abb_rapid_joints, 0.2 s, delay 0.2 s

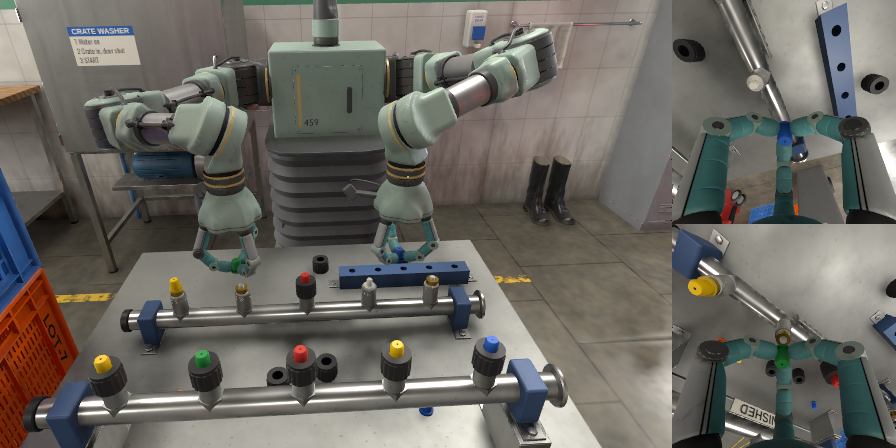R joints 89 32 -83 88 -131 119 97, 550 -171 139, -1 0 -100, -15 99 0, 14, tips 0 -17 133, 12 7 133, -12 7 133. L joints 107 23 -111 90 -101 90 -134, 532 103 135, 0 -1 -100, -99 -16 0, 14, tips 0 16 133, 12 -7 133, -13 -8 132. Torso joints 322. Base. Camera 1141 -34 549, -87 4 -49, 5 100 -1
T_ROB_R: MoveAbsJ [89.4,31.9,-83.0,88.1,-131.1,119.2,96.9], vmax, fine, tool0;
T_ROB_R: g_MoveTo 14.1;
T_ROB_R: Set_thumb [0.0,-16.8,132.9];
T_ROB_R: Set_index [12.2,7.0,133.4];
T_ROB_R: Set_middle [-12.4,6.9,133.4];
T_ROB_L: MoveAbsJ [106.6,22.8,-111.3,90.5,-100.8,89.5,-134.4], vmax, fine, tool0;
T_ROB_L: g_MoveTo 14.5;
T_ROB_L: Set_thumb [0.0,16.1,132.6];
T_ROB_L: Set_index [12.4,-7.1,132.6];
T_ROB_L: Set_middle [-13.3,-7.5,132.3];
Set_torso [322.0];
Set_base [0.0,0.0,0.0];

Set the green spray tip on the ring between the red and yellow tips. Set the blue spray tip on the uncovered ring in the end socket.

T_ROB_R: MoveAbsJ [89.6,31.5,-83.0,87.8,-131.1,119.1,97.0], vmax, fine, tool0;
T_ROB_R: g_MoveTo 0.0;
T_ROB_R: Set_thumb [0.0,-9.0,128.0];
T_ROB_R: Set_index [0.8,0.2,124.6];
T_ROB_R: Set_middle [-1.4,0.2,124.6];
T_ROB_L: MoveAbsJ [107.8,27.9,-113.6,87.2,-100.3,90.7,-142.6], vmax, fine, tool0;
T_ROB_L: g_MoveTo 0.0;
T_ROB_L: Set_thumb [0.0,10.6,128.6];
T_ROB_L: Set_index [4.5,-2.7,126.7];
T_ROB_L: Set_middle [-6.3,-3.9,127.3];
